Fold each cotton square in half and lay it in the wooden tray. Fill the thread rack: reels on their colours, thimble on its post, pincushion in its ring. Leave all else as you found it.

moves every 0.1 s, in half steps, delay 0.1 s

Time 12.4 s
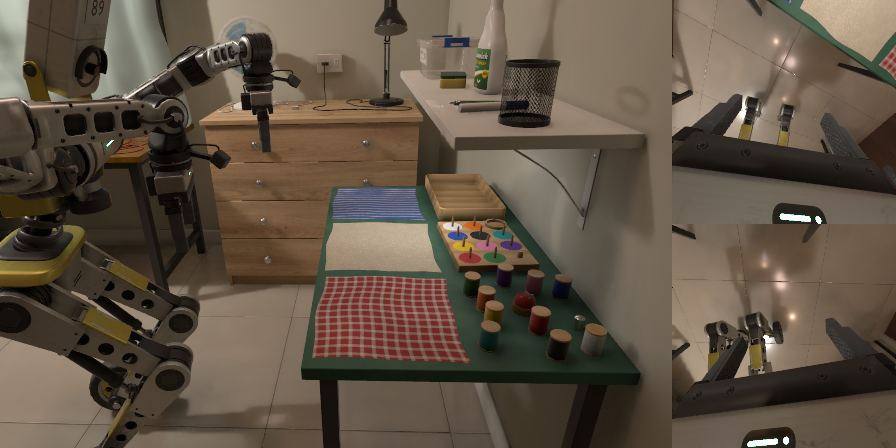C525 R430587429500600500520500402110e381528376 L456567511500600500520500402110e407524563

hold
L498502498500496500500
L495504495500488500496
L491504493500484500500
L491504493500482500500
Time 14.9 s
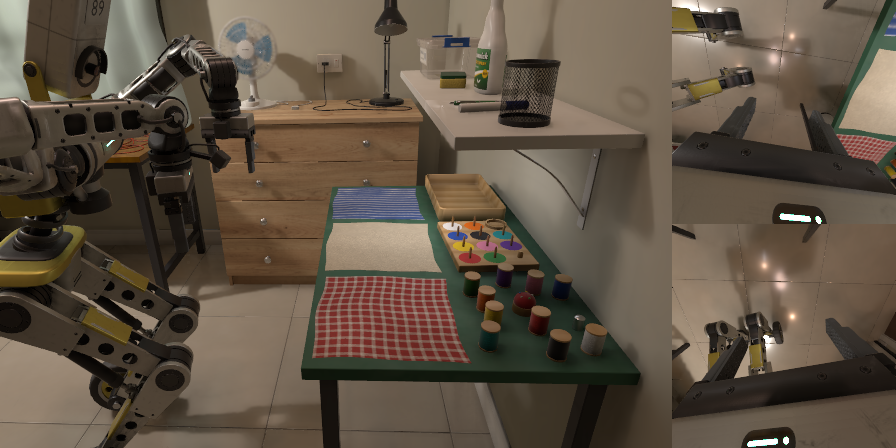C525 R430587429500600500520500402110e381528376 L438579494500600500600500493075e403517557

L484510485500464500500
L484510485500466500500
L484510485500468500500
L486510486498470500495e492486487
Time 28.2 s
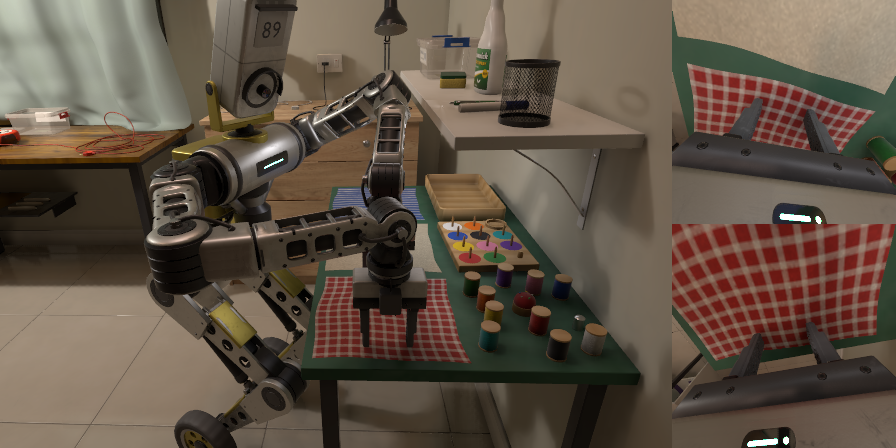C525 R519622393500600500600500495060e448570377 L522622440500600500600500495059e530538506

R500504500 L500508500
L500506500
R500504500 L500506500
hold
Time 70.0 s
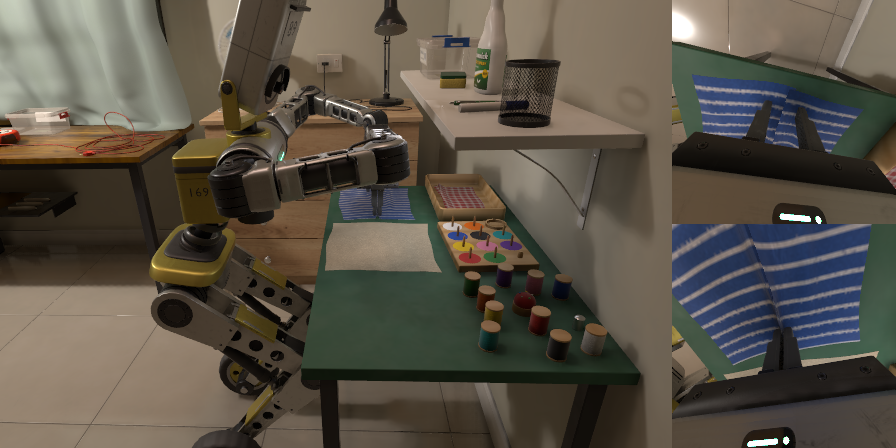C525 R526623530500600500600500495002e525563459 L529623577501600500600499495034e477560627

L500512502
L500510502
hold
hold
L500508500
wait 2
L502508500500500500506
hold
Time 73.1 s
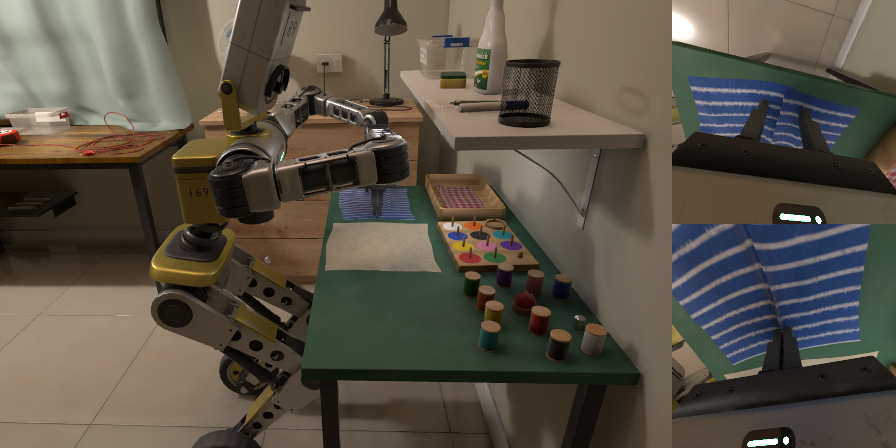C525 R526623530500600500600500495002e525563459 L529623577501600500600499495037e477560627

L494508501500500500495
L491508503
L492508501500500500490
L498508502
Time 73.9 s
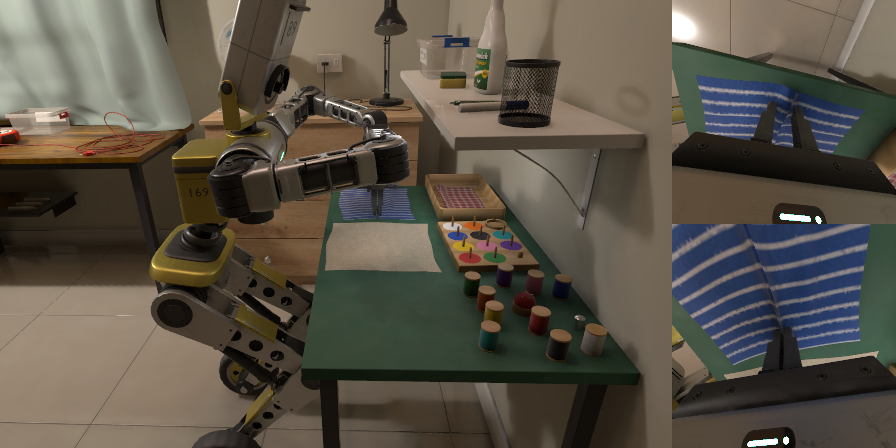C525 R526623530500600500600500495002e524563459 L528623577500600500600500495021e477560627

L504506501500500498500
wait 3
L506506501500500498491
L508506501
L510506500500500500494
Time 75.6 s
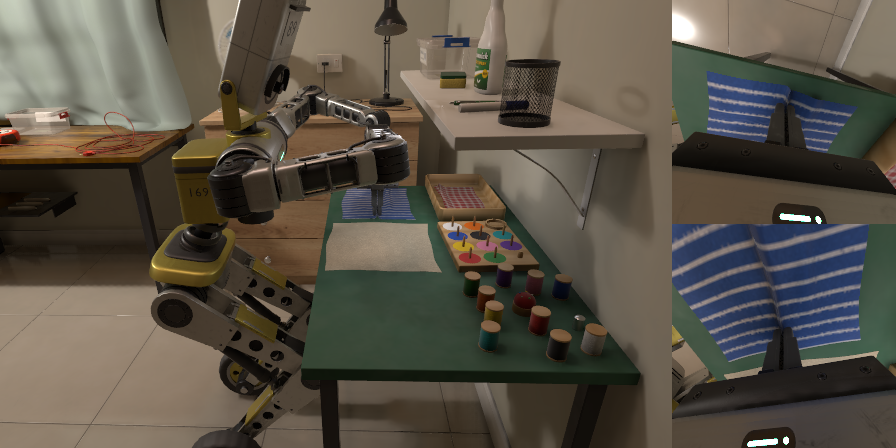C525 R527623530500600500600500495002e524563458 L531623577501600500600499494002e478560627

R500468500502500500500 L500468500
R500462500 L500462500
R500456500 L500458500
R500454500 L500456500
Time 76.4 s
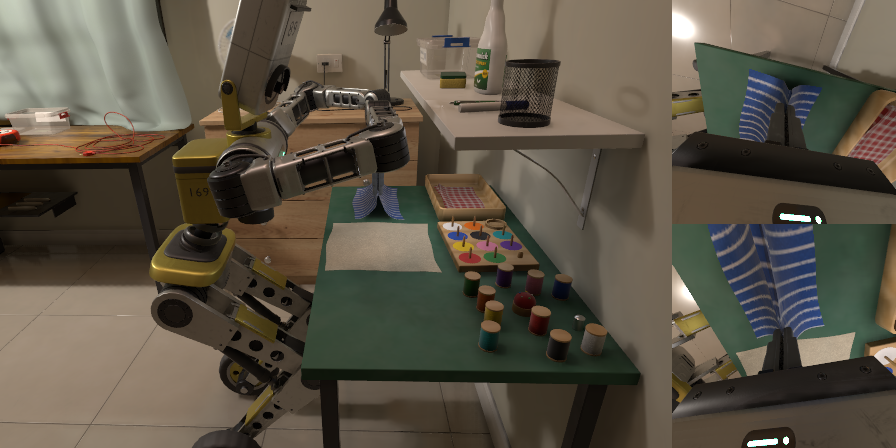C525 R527604530504600500600496495002e523554458 L531604577505600500600495495002e476556626

R515448496500500476500 L514450498499500478500
R517450495498500473500 L517450497498502471500e479490503
R521452495498502471500 L521452495499500469500e477494506
R525460496497500467500 L525460496499500467500
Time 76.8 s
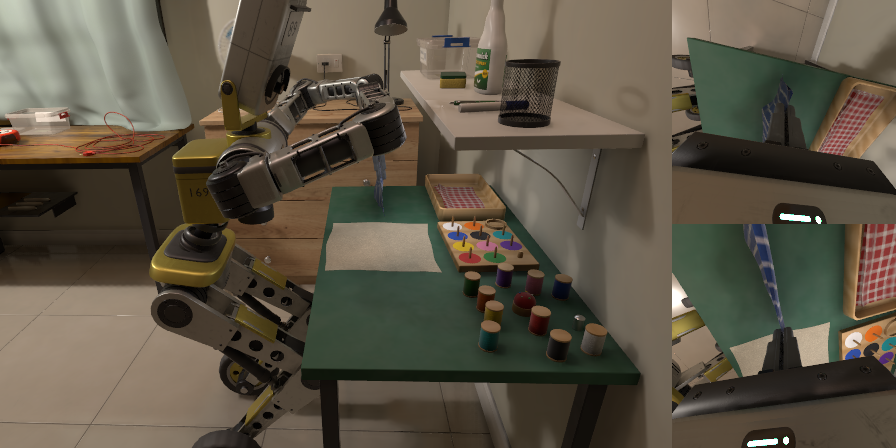C525 R530594529520598499598480494002e520544458 L534594577522598498597478495002e472554628

R531470497497500465500 L531470497499500467500
R537480498497500465500 L535480497497500465500
R543486497499500465500 L539488496498500463500
R545490495500500464500 L541490496498500463500
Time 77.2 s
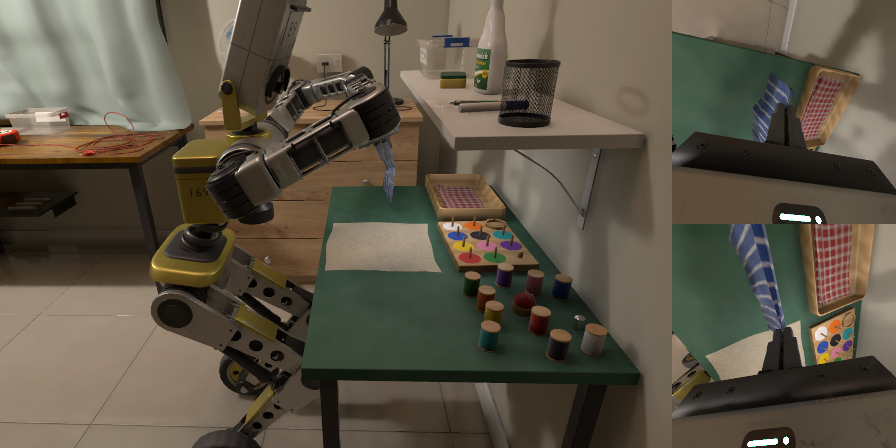C525 R538588528545589497589455495002e517538458 L541588576546589497589454495002e468557629

R545492495498500463500 L543490497500500464500
R543492497498500463500 L543492497500500464500
R545490495498500463500 L543492497498500463500
R549492496498500463500e491486505 L545492497498500463500
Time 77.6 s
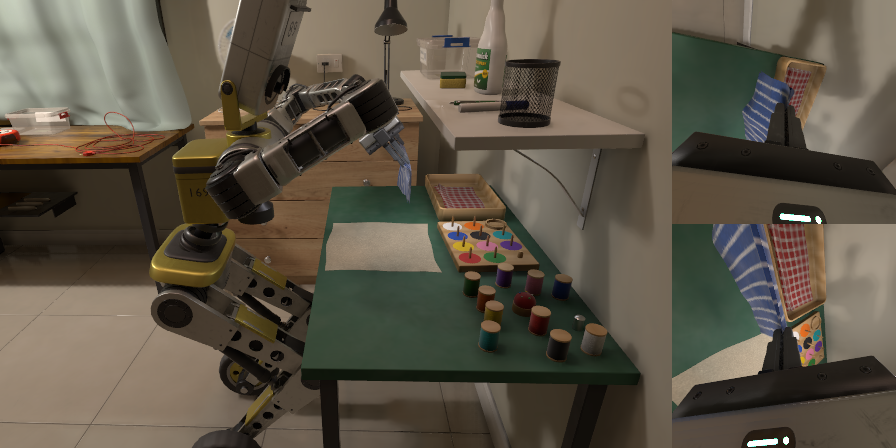C525 R548586527568573496573432496002e516536458 L551586575568573496573432496002e466561630

R553494496499500465500 L551492498497500465500
R559496495499500467500 L559496497499500467500
R567500496499500469500 L567498496499500467500
R574502495498500471500 L573500497498500471500e532490491
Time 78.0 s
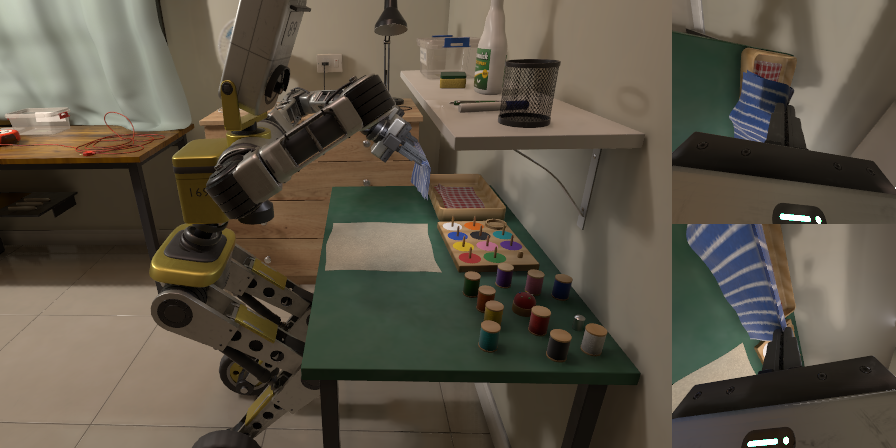C525 R562585526586551495551414497002e515536460 L565584574586550495550414497003e469562630

R574504495498500475500 L575502498498500475500
R570506495499500482500 L571504497499500482500
R565508496500500488500 L565510498500498488500
R561510497e507518505 L561510499
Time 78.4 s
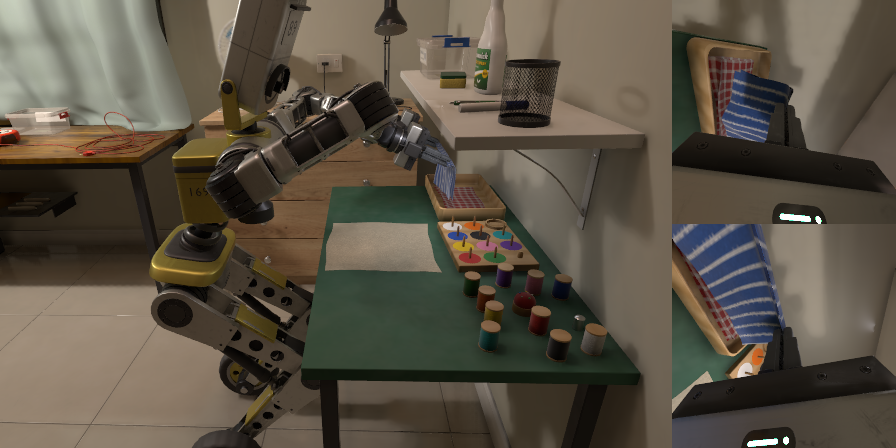C525 R576586525592539495539408498002e517540461 L578585573592539494539408498003e478560627

R559512497e505516505 L559510499
R557512497 L557510499
R557512497 L557510497e542490476
R557512497 L557512499e540492476
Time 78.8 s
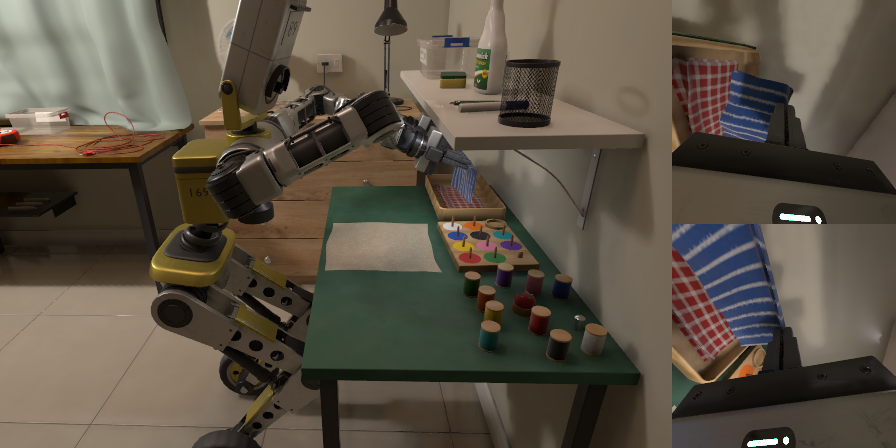C525 R589589525592538495538407498002e519545463 L591588572593537495537407499003e488559622

R555512496 L555512498e538496476
R549512498 L551512498e536498475
R543510497 L543508499e530498478
R531506497 L531506499
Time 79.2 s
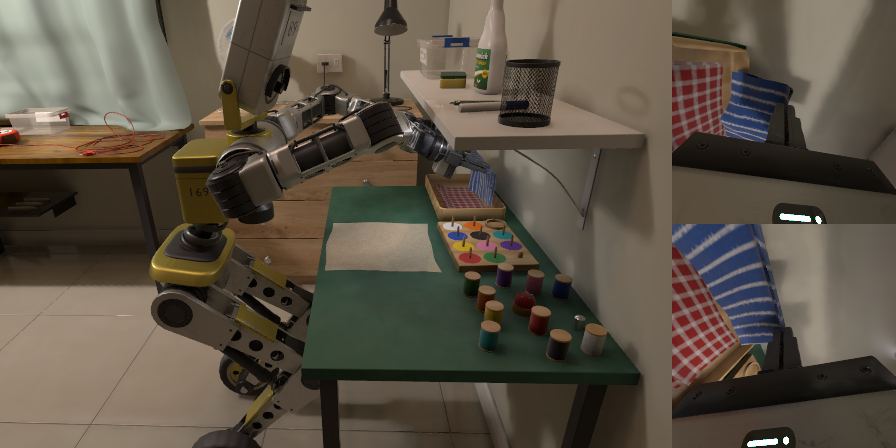C525 R601591524592538495538407498002e520550465 L603590572593537495537407499003e496558616

R518504499 L518504501
L508500501
R502500500
hold
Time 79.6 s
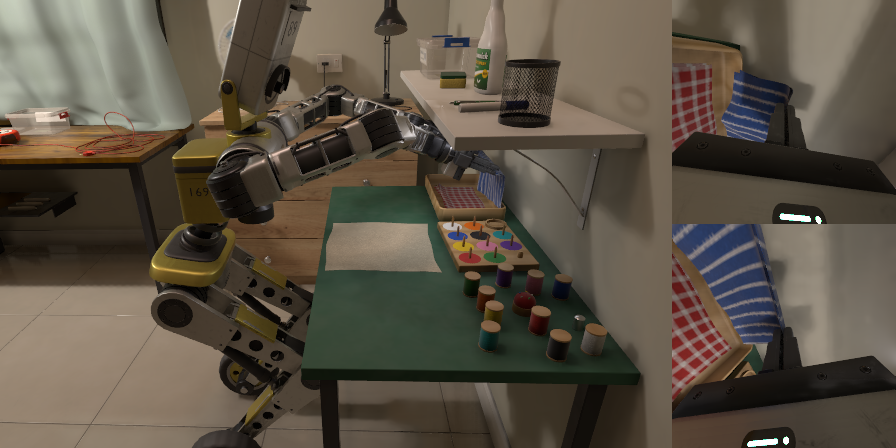C525 R604592524592538495538407498002e521551465 L607591571593537495537407499003e497558615

hold
hold
hold
hold
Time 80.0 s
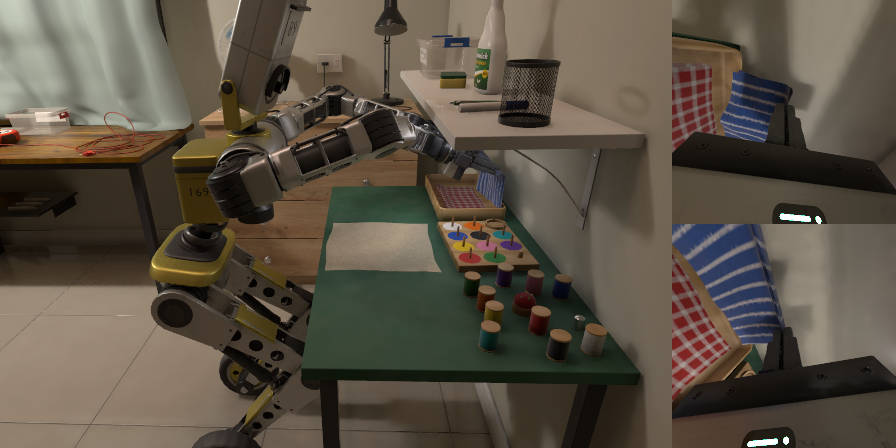C525 R604592524592538495538407498002e521551465 L607591571593537495537407499003e497558615

hold
hold
hold
hold
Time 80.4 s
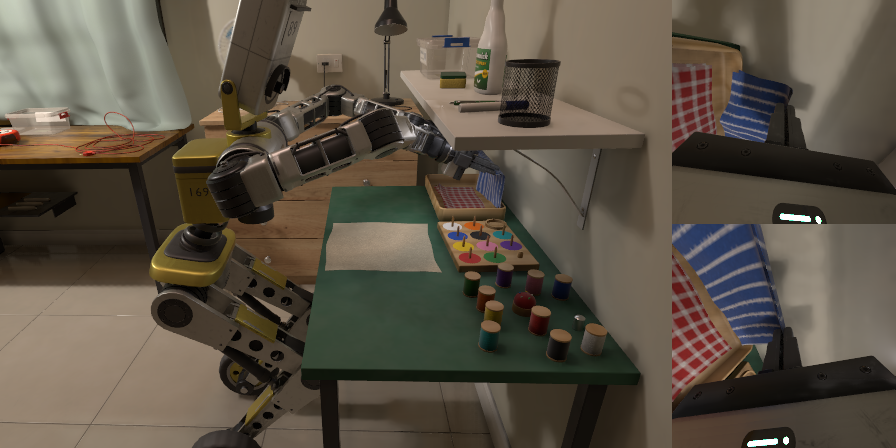C525 R604592524592538495538407498002e521551465 L607591571593537495537407499003e497558615

hold
R498502500500500502500 L500506500502500502500
R498506502499500504500 L498512498501502504500
R496516501501500508500 L498518498501502508500
R493524503500500512500 L496522499500500512500
R490524500500500514500 L490522500502500514500
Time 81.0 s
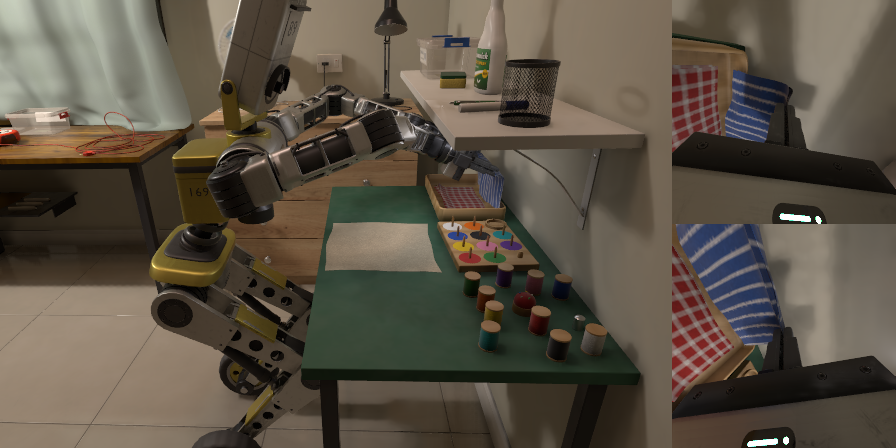C525 R603594524590542495542409497002e521553465 L606594571591542495542409498003e498557614

R486520502501500516500 L484522500501500516500
R480516501501500518500 L478518501501500518500
R474512500501500518500 L474512500501500520500
R471510502501500518500 L471510502501500520500e492478499
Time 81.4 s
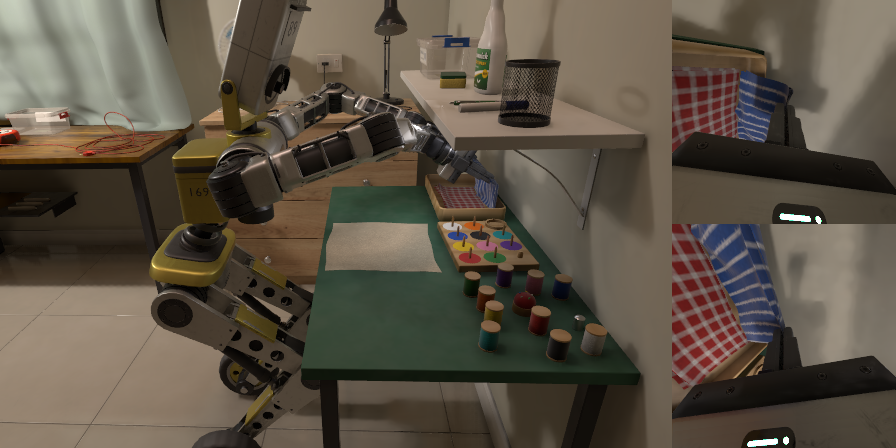C525 R600598524584554495553416497002e521553464 L602598572585553495553415497003e497554614

R471512502501500518500 L473512502501500518500e492480499
R471516502501500518500 L471516502501500516500e494488501
R471518502501500518500 L471520502501500516500
R471522502500500516500 L471522502500500516500
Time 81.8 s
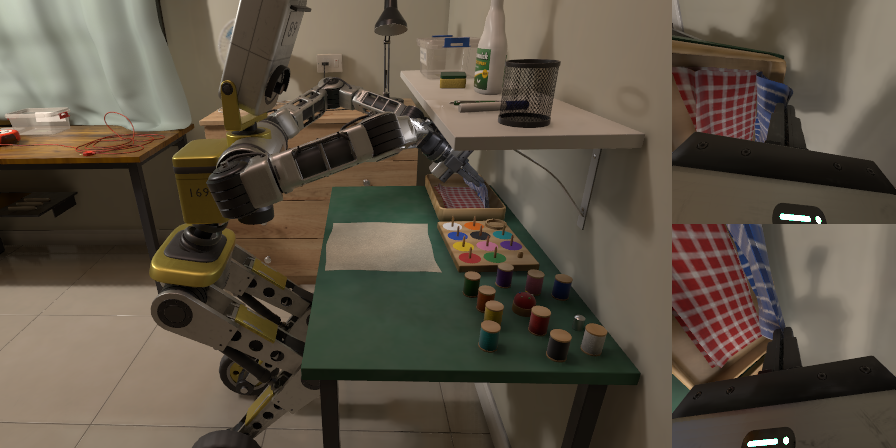C525 R593602525575566496566425496002e522552463 L595602572576565496565424496002e496551614

R474522500500500516500 L473522502500500516500
R476524500501500516500 L475522502501500516500
R476526500501500516500e500502498 L476524500501500516500
R477526503500500514500 L478528501501500516500e501514504
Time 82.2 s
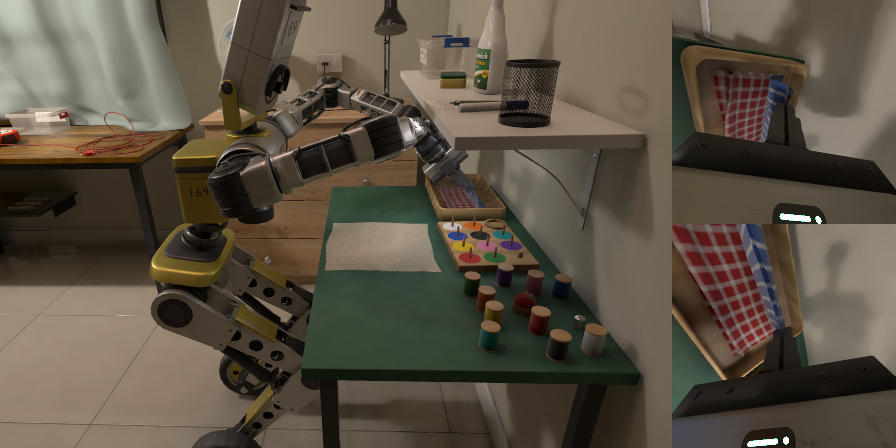C525 R588606525567574496574432496002e522553462 L590606572568573496573432495002e495551615

R477524503500500514500 L477526503502500514500e499514506
R480526501502500514500 L479526503500500514500e500506502
R482526499502500514500 L480526501500500514500e502502498
R482524501500500514500 L484524500500500514500e507506497
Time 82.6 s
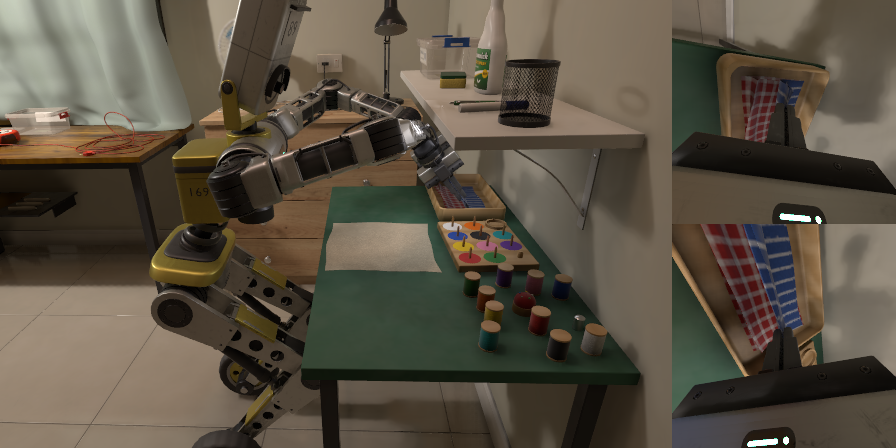C525 R583612525559580497580441496002e523555462 L586612573560580496580440495002e495553615

R484522501500500512500 L486522500500500512500e507504497
R486520500500500512500 L488520502502500512500
R490520498500500510500 L488518500502500510500
R492516501501500508500 L490516500501500508500
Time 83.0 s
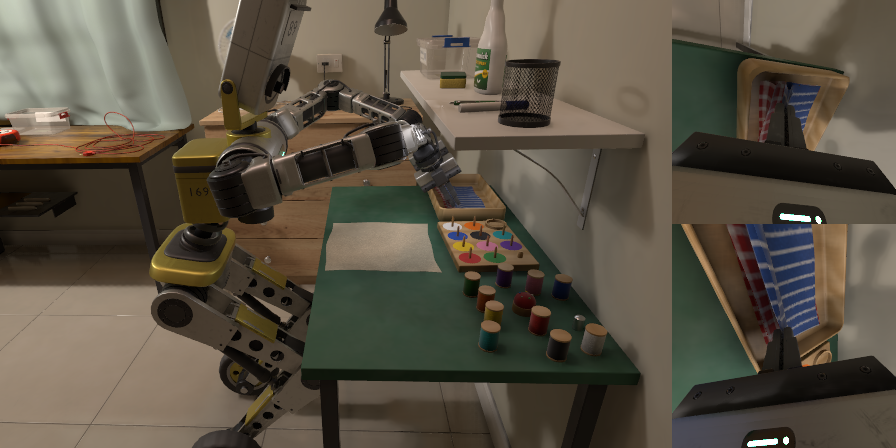C525 R579617525551586497586448495002e523558462 L582616573552586497585448494002e496554615

R496508501501500506500 L494510501499500506500
R498502500 L498504500
hold
hold
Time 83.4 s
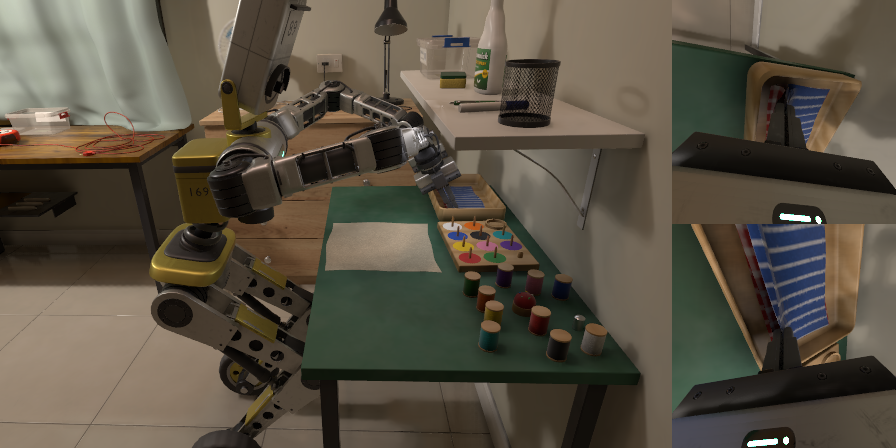C525 R579618525548588498587452495002e523558462 L581618573549587497587451495002e497554614

R500500500
R500500500500500500510 L500500500500500500510
R502500500500500500504 L502500500500498500504
R502498502500500500508 L502498500
R504498503 L502498500
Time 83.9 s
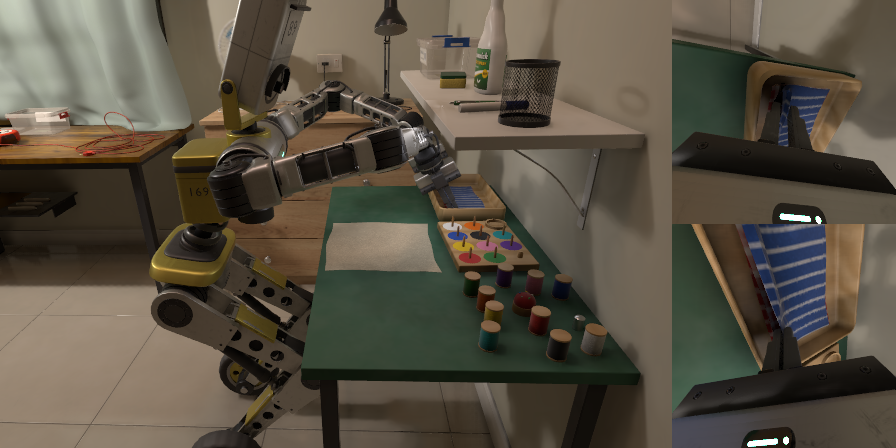C525 R579618525548587497587451495002e523558462 L582618573549587497587451495003e497554614

R504498501500500500513 L504496499500500500513
R502498498
R502498500 L502498500
R500496500498500498500 L500496502
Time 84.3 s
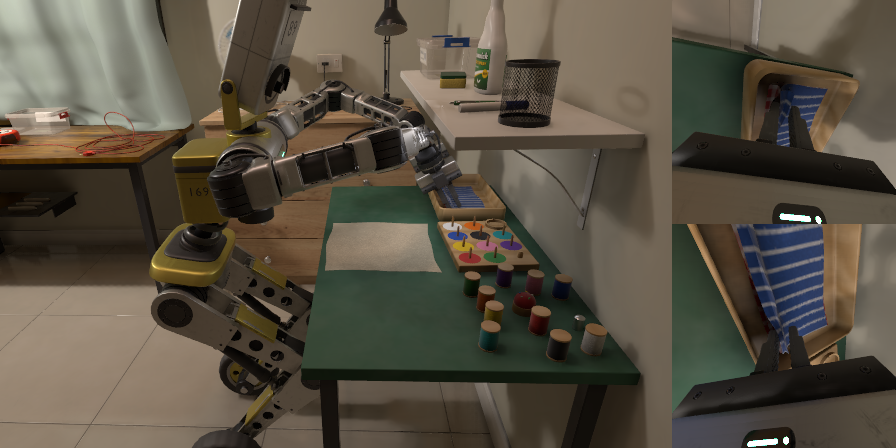C525 R579618525548587497587452495015e523558462 L582618572549587498587451495016e497554614

R498492500499500496500 L498492500500500498500
R492484501499500492500 L492484499499500492500
R488476500500500488503 L486478500500500488500
R484472500500500486500 L484472501500500486500
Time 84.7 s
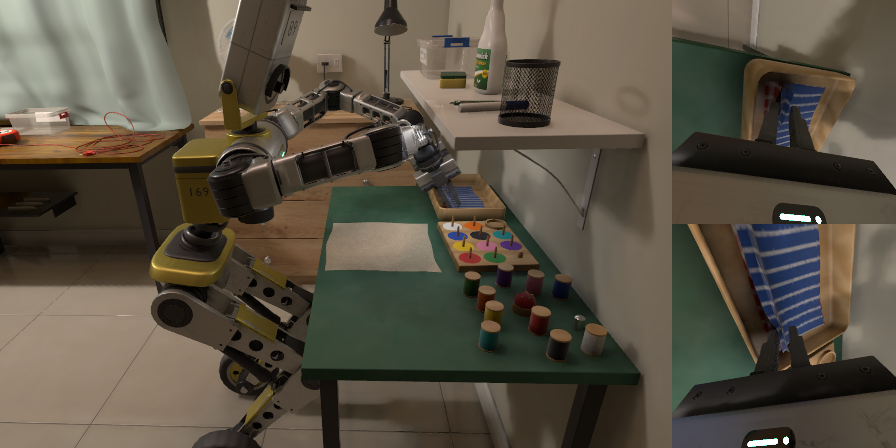C525 R578615526554584497584446496018e523556461 L581615573553585497584447495016e494553616

R482472499498502486500 L482472501499500484503
R478472501499502484500 L480472501499500484500
R475474502499500484500 L476474500499500484500
R480480501500500486500 L480478501500500486500
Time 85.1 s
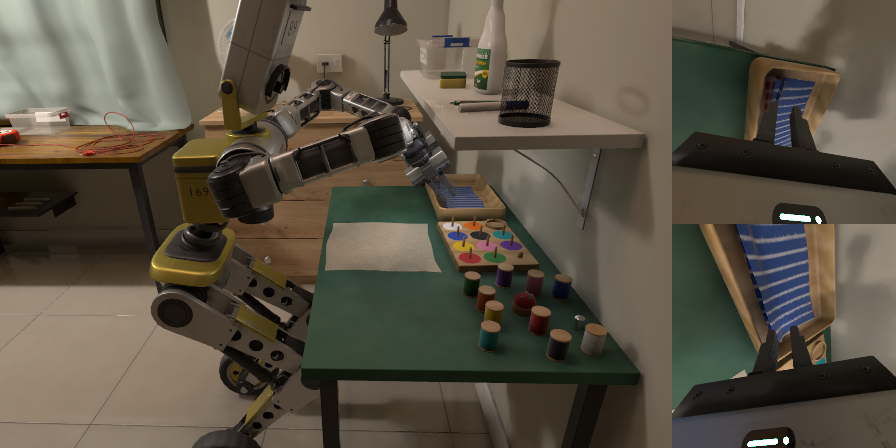C525 R573608526563577496577436496018e522550460 L576608573563577497577437496019e487554621

R486486502500500490500 L486486502500500490500
R492494501 L492492499
hold
R500500500 L500500500500500500500
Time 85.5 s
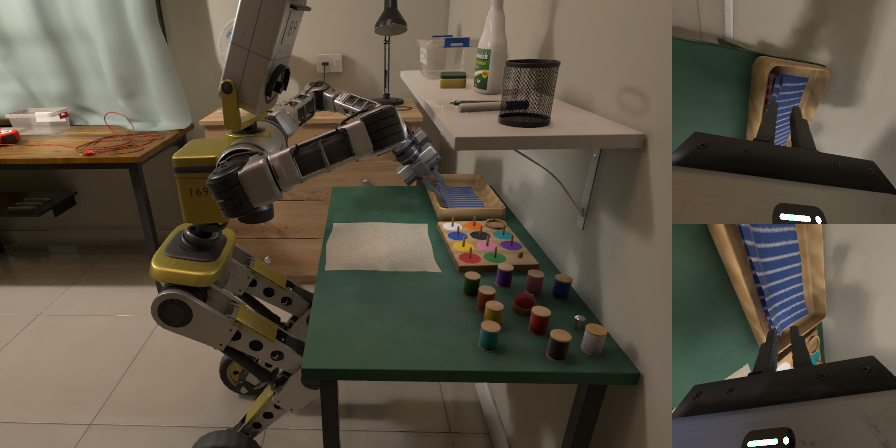C525 R571607526567574496574433496018e521548460 L574606573567574497574433496019e484555623

hold
hold
R492500497500500502500 L492502499499500504500
R483498495501498506505 L482502497501500508504
R467498493502498512500e498488486 L466500495502500512500
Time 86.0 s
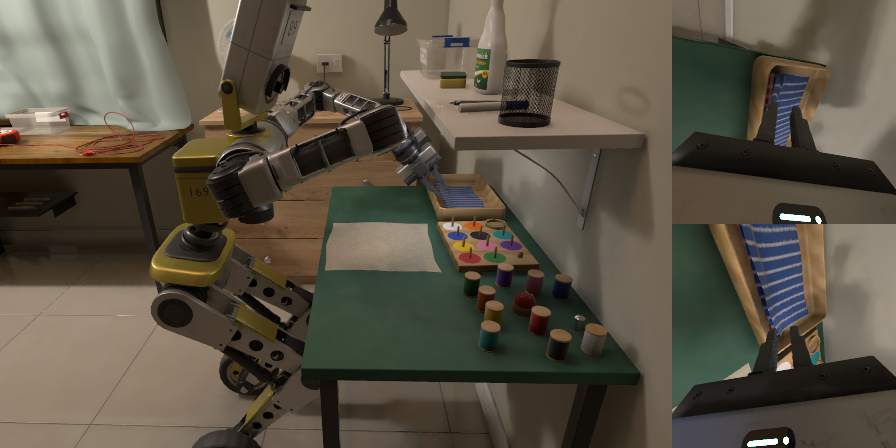C525 R570607526566575496575434496018e521548458 L573607573565576496575435496019e484555623

R453500491501500518506 L453498491501500516508
R440500485500500524500 L440500485501500522500e490486500
R435500478500500526505 L434500480502500527504e494480497
R436502468500500526500 L436502468502500527500
